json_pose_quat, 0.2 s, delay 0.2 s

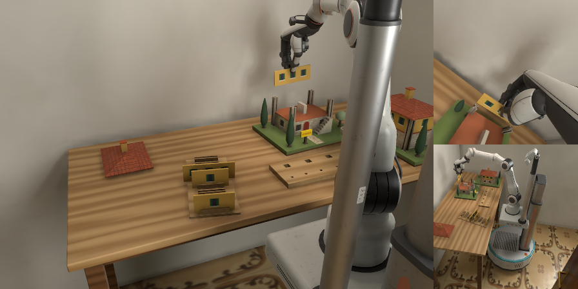R 713 -180 246, 5 -2 -100, 100 6 5, 0, tips 21 56 176, 33 77 178, 9 77 177, -14 60 80, -31 59 72. Base. Camera -460 531 621, 84 -29 -46, -34 -94 -3
{"arm": {"position": [0.713, -0.180, 0.246], "rotation": [0.027, 0.686, 0.727, 0.010], "gripper": 0.000, "thumb": [0.021, 0.056, 0.176], "index": [0.033, 0.077, 0.178], "middle": [0.009, 0.077, 0.177], "ring": [-0.014, 0.060, 0.080], "little": [-0.031, 0.059, 0.072]}, "base": [0.000, 0.000, 0.000]}

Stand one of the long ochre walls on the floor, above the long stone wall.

{"arm": {"position": [0.720, -0.199, 0.211], "rotation": [0.029, 0.681, 0.732, 0.008], "thumb": [0.022, 0.070, 0.171], "index": [0.032, 0.070, 0.176], "middle": [0.008, 0.071, 0.174], "ring": [-0.015, 0.061, 0.079]}}
